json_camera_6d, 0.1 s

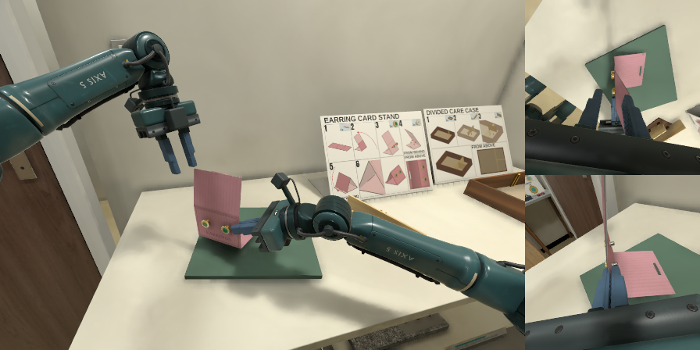R -54 117 494, -84 21 50, 39 -41 82, 1. L -167 -22 471, 19 91 37, 62 -40 68, 30. Base. Camera 419, 0 -90 -44
{"right": {"position": [-0.054, 0.117, 0.494], "rotation": [-0.378, -0.888, -0.264, 0.391, -0.411, 0.824], "gripper": 0.001}, "left": {"position": [-0.167, -0.022, 0.471], "rotation": [-0.764, -0.104, 0.637, 0.618, -0.401, 0.676], "gripper": 0.030}, "base": [0.000, 0.000, 0.000]}

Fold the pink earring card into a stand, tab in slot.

{"right": {"position": [-0.049, 0.125, 0.510], "rotation": [-0.300, -0.951, -0.072, 0.376, -0.187, 0.907], "gripper": 0.000}, "left": {"position": [-0.140, 0.000, 0.489], "rotation": [-0.840, -0.239, 0.487, 0.539, -0.467, 0.701], "gripper": 0.030}, "base": [0.000, 0.000, 0.000]}
